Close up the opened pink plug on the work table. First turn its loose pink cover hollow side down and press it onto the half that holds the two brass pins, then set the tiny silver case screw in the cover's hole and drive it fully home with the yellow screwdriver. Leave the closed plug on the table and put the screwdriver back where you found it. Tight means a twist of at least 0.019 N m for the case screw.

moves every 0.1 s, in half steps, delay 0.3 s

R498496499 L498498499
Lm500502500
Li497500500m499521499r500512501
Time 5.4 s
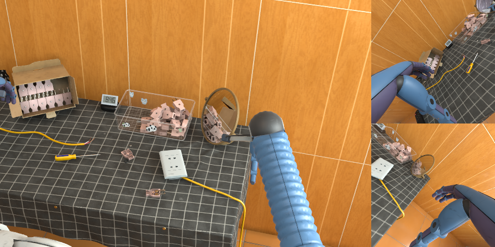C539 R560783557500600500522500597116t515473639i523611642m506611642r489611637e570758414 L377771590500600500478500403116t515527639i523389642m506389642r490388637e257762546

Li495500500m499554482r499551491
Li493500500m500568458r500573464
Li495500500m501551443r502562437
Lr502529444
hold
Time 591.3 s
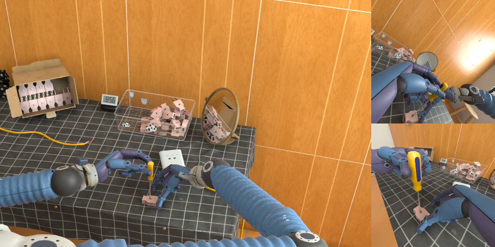C539 R491827565438577483474500596037t515504644i515578642m506535580r491531570e569744444 L484797562598503483482503402013t517473645i524445642m507446642r491471561e308814532

L503496484501434498500e619562377
L503496488501454498500e587532419
Le546514459
L501502498
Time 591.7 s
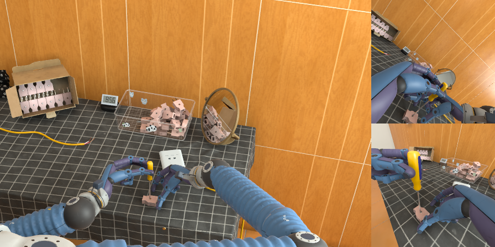C539 R491827565438577483474500596037t515504644i515578642m506535580r491531570e569744444 L484797562594502535535503406013t517473645i524445642m507446642r491471561e327836504

L498500499501498498500
hold
hold
hold
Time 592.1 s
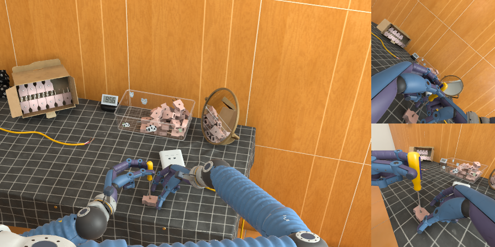C539 R491827565438577483474500596037t515504644i515578642m506535580r491531570e569744444 L484797561588501548548503412013t517473645i524445642m507446642r491471561e337841493

L498498499
hold
L498496499
hold
hold
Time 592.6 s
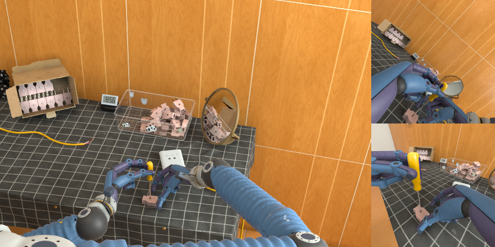C539 R491827565438577483474500596037t515504644i515578642m506535580r491531570e569744444 L484797561587501549549503413013t517473645i524445642m507446642r491471561e337841492

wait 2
L499498497
hold
L498500499
L498500499
L498500499
hold
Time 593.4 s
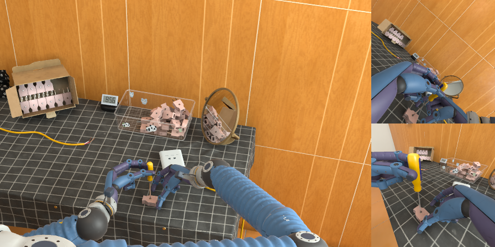C539 R491827565438577483474500596037t515504644i515578642m506535580r491531570e569744444 L484798561587501549549503413013t517473645i524445642m507446642r491471561e338841492

hold
hold
L498498499
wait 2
L496500500500512500500e478492523
L494502504500522500500
L492500507500528500500
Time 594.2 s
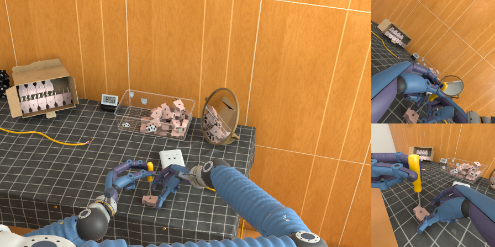C539 R491827565438577483474500596037t515504644i515578642m506535580r491531570e569744444 L484798561587501549549503413013t517473645i524445642m507446642r491471561e337841492

L496500505500530500500
L497500505500530500500e452474555
L497500505499528502500
L495500506499528502500
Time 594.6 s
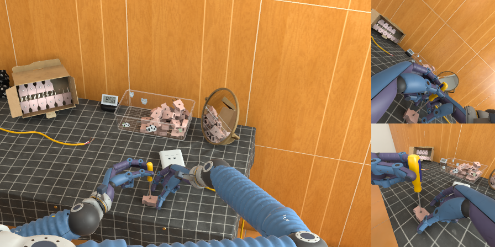C539 R491827565438577483474500596037t515504644i515578642m506535580r491531570e569744444 L484798562594501535535503406013t518473645i524445642m507446642r491471561e331839498

L496500505499530502500e462476538
L497500505500530500500e469480529
L497500505500530500500
L497500505500528500500
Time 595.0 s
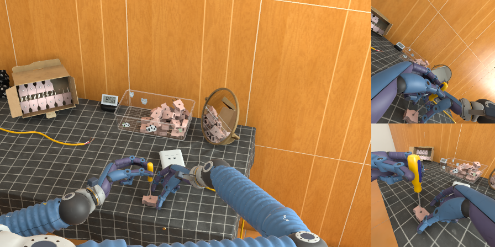C539 R491827565438577483474500596037t515504644i515578642m506535580r491531570e569744444 L484798562599501516516504401013t518473645i524445642m507446642r491471561e321834508

L497500507499526502500
L498500504499518502500
L497500501
hold
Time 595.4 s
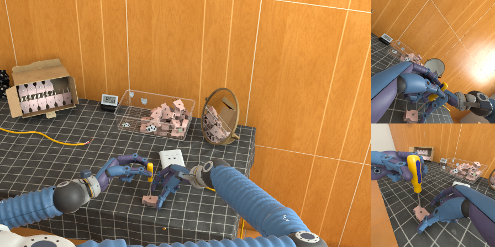C539 R491827565438577483474500596037t515504644i515578642m506535580r491531570e569744444 L484798562600501495495504400013t518473645i524445642m507445642r491471561e314828516

hold
hold
L499500502500512500500
L500500504500526500500
L498500508500532500500
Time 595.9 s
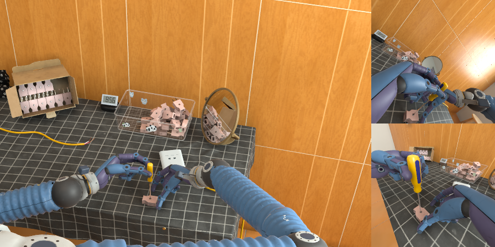C539 R491827565438577483474500596037t515504644i515578642m506535580r491531570e569744444 L484798562599501490490504401013t518473645i524445642m507445642r491471561e312824522

L498500508497532501500
L498500508499532502500
L499500506499532502500
L499500506500532500500
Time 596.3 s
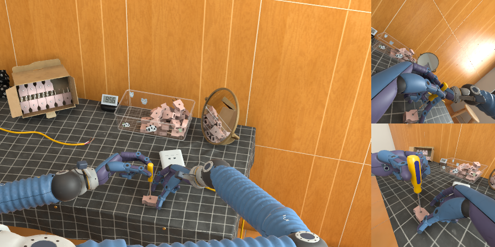C539 R491827565438577483474500596037t515504644i515578642m506535580r491531570e569744444 L484798562597501476476504403013t517473645i524445642m507445642r491471561e309816530

L501500507500530500500
L501500507499530502500
L502500505499530502500
L500500504501520503500
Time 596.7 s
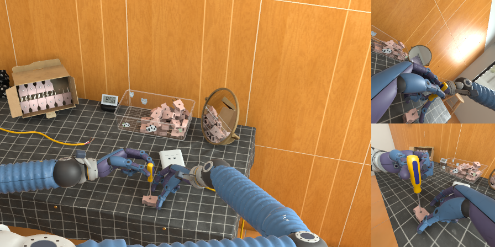C539 R491827565438577483474500596037t515504644i515578642m506535580r491531570e569744444 L484798563589501455455504411013t517473645i524445642m507445642r491471561e307802543

hold
hold
hold
hold
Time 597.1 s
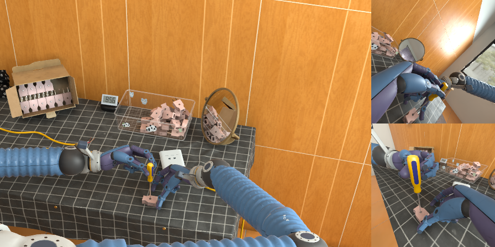C539 R491827565438577483474500596037t515504644i515578642m506535580r491531570e569744444 L484798563579501439439503421013t518473645i524445642m507445642r491471561e309790552

L500500500500512500500
L502500501500524500500
L505500504500530500500
L504500506499532502500
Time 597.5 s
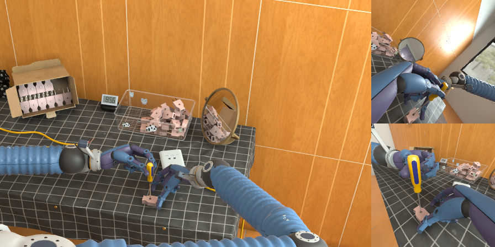C539 R491827565438577483474500596037t515504644i515578642m506535580r491531570e569744444 L484798563579502438438503422013t518473645i524445642m507445642r491471561e309789552

L502500505499532502500
L503500504502530501500
L504500502502530501500
L504500502499530502500
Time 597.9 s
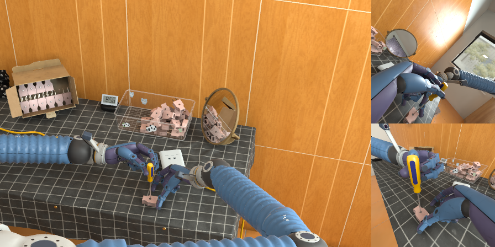C539 R491827565438577483474500596037t515504644i515578642m506535580r491531570e569744444 L485798564564501423423503436013t517473645i524445642m507445642r491471561e316779558

L505500504499530502500
L504500502502528501500
L503500499502520501500
hold
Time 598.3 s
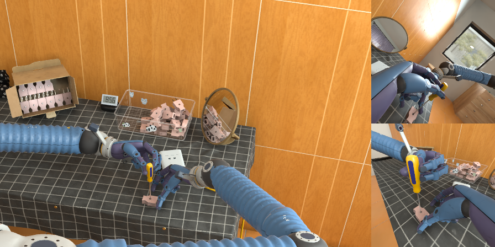C539 R491827565438577483474500596037t515504644i515578642m506535580r491531570e569744444 L485798564546501411411503454013t517473645i524445642m507445642r491471561e325772561

hold
hold
L495500497500488500500
L491500496500476500500
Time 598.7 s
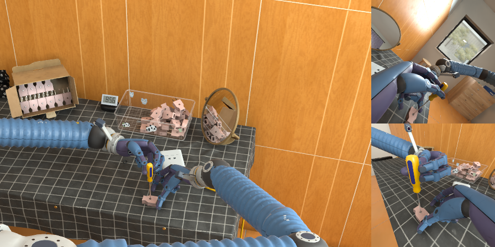C539 R491827565438577483474500596037t515504644i515578642m506535580r491531570e569744444 L485798564536501407407503464013t517473645i524445642m507445642r491471561e334769562

L489500495500472500500
L494498495499474502500
L498498495499482502500
L501496498
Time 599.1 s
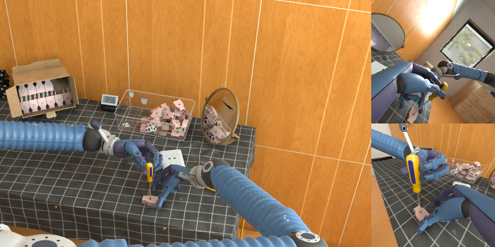C539 R491827565438577483474500596037t515504644i515578642m506535580r491531570e569744444 L485798564546501411411503455013t517473645i524445642m507445642r491471561e329770562

L501494498
L501490498
L499486497
L497486496501496498500
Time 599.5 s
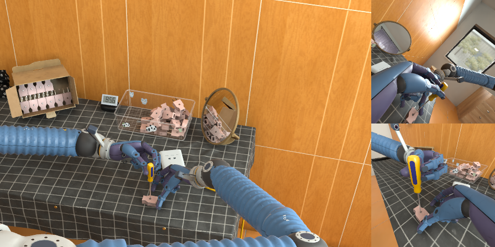C539 R491827565438577483474500596037t515504644i515578642m506535580r491531570e569744444 L485798564554502416416503446013t517473645i524445642m507446642r491471561e322773561

L494490495501478498500
L488494492500458500500
L485498489500446500500
L487496485500442500500
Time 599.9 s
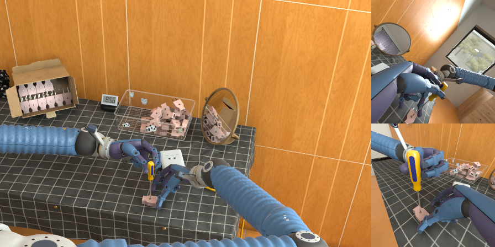C539 R491827565438577483474500596037t515504644i515578642m506535580r491531570e569744444 L485797564555501417417503445013t517473645i524445642m507446642r491471561e322772561

L490498484500442500500
L492498485501444498500
L494500484499444497500e511642386
L495500482499436497500e530630384
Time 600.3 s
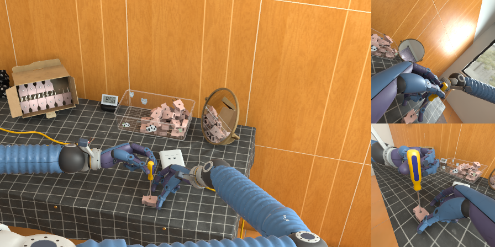C539 R491827565438577483474500596037t515504644i515578642m506535580r491531570e570744443 L484796563583502445445503417013t517473645i524445642m507446642r491471561e309788553

L495494482499428497500e558630368
L497494479499424497500e590634346
L501496478501420498500e618620334
L502498481501426498500e626590349
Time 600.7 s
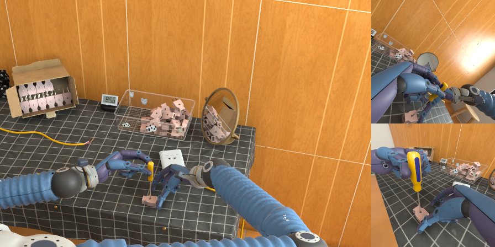C539 R491827565438577483474500596037t515504644i515578642m506535580r491531570e569744444 L484797562598503478478503402013t517473645i524445642m507446642r491471561e308814532

L503496484500436496500e619558377
L503498488500456496500
L503498495
L501500498
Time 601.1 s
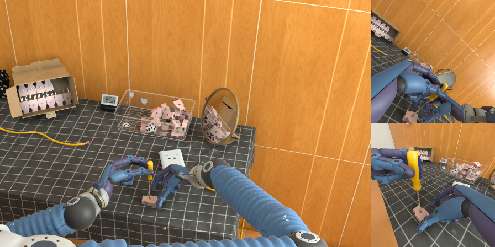C539 R491827565438577483474500596037t515504644i515578642m506535580r491531570e569744444 L484797562593502536536504407013t517473645i524445642m507446642r491471561e328837502

L498500499
L499500497
R498496499
hold
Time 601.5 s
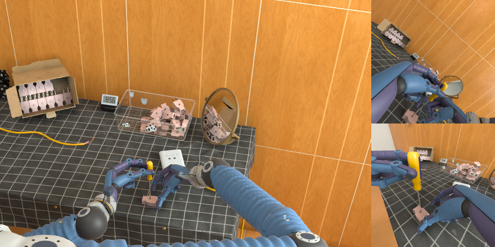C539 R491827565438577483474500596037t515504644i515578642m506535580r491531570e569744444 L484797561588501548548503413013t517473645i524445642m507446642r491471561e338841491

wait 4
L498498499
L498500499
hold
L498500499
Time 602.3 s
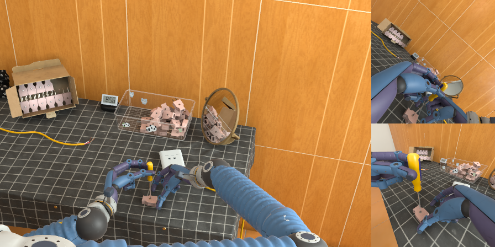C539 R491827565438577483474500596037t515504644i515578642m506535580r491531570e569744444 L484798561588501548548503413013t517473645i524445642m507446642r491471561e338841491

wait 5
L498496499
L498492499
L496492498
L497492496
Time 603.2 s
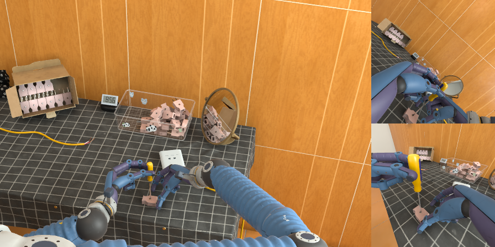C539 R491827565438577483474500596037t515504644i515578642m506535580r491531570e569744444 L484798561588501548548503413013t517473645i524445642m507446642r491471561e338842491

hold
L498496499
hold
hold
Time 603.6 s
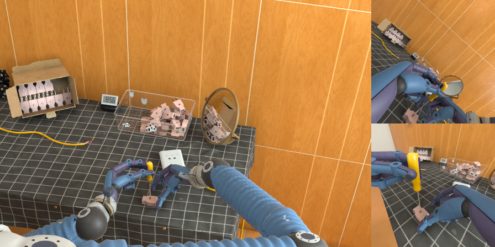C539 R491827565438577483474500596037t515504644i515578642m506535580r491531570e569744444 L484797561587501548548503413013t517473645i524445642m507446642r491471561e338842491

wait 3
L497498496
hold
L498498499
L498498499
L498500499
L498500499
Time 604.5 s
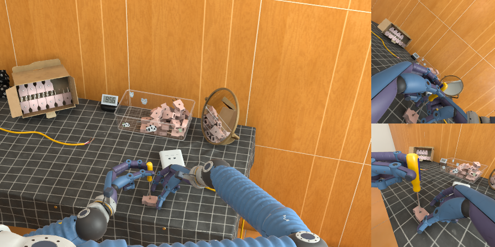C539 R491827565438577483474500596037t515504644i515578642m506535580r491531570e569744444 L484798561588501548548503413013t517473645i524445642m507446642r491471561e338842490

hold
L498498499
hold
hold
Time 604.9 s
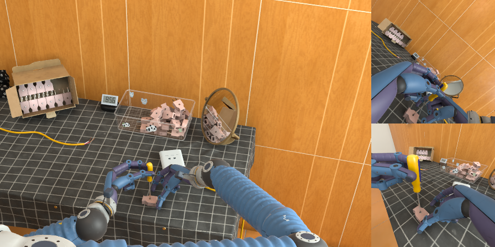C539 R491827565438577483474500596037t515504644i515578642m506535580r491531570e569744444 L484798561588501548548503413013t517473645i524445642m507446642r491471561e338842490

hold
L497500501500510500500e480492524
L496500505500522500500
L492500507500528500500
L495500506500530500500
L496500505499530502500
L496500505499528502500e453470558
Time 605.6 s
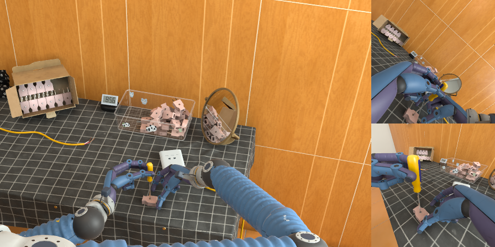C539 R491827565438577483474500596037t515504644i515578642m506535580r491531570e569744444 L484798561591501542542503409013t518473645i524445642m507446642r491471561e333840494

L497500507500528500500
L497500507500530500500
L497500505499530502500e464470545
L497500505499530502500e470474537
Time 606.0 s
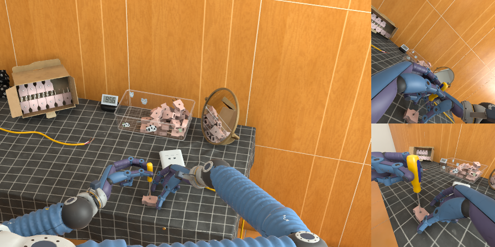C539 R491827565438577483474500596037t515504644i515578642m506535580r491531570e569744444 L483798561597501523523503403013t518473645i524445642m507446642r491471561e323836504

L499500506500530500500
L497500507500526500500
L496500505500518500500
hold
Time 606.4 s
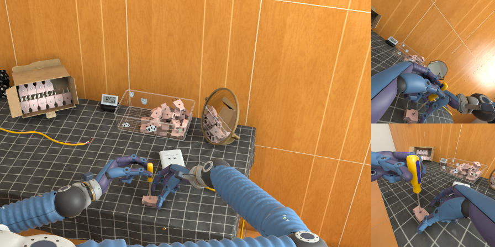C539 R491827565438577483474500596037t515504644i515578642m506535580r491531570e569744444 L484798562600501502502503400013t518473645i524445642m507445642r491471561e316830513

L499500497
hold
hold
hold
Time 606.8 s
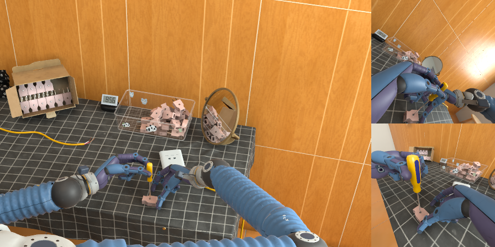C539 R491827565438577483474500596037t515504644i515578642m506535580r491531570e569744444 L483798562599501490490503401013t518473645i524445642m507446642r491471561e312825520

L499500502502512501500
L500500504501524503500
L498500508499530502500
L499500506500532500500
L499500506500532500500
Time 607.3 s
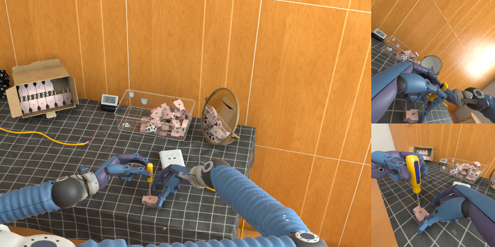C539 R491827565438577483474500596037t515504644i515578642m506535580r491531570e569744444 L484798562599501487487504401013t518473645i524445642m507445642r491471561e311823522

L501500507499532502500
L500500509499532502500
L498500508499532502500
L499500506499532502500
